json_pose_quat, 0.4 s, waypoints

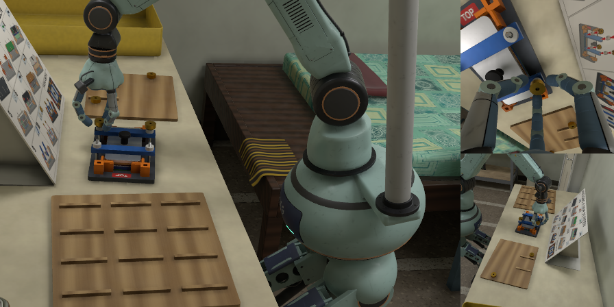R 462 -123 69, 0 -1 -100, 45 -89 1, 33, tips 0 -25 147, 21 12 146, -21 12 147. Base. Camera 607 1414 837, -25 -85 -47, -97 23 11
{"arm": {"position": [0.462, -0.123, 0.069], "rotation": [0.004, 0.973, 0.230, 0.000], "gripper": 0.033, "thumb": [0.000, -0.025, 0.147], "index": [0.021, 0.012, 0.146], "middle": [-0.021, 0.012, 0.147]}, "base": [0.000, 0.000, 0.000]}

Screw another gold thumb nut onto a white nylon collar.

{"arm": {"rotation": [0.004, 0.761, 0.648, -0.002], "gripper": 0.034, "index": [0.022, 0.012, 0.146]}}
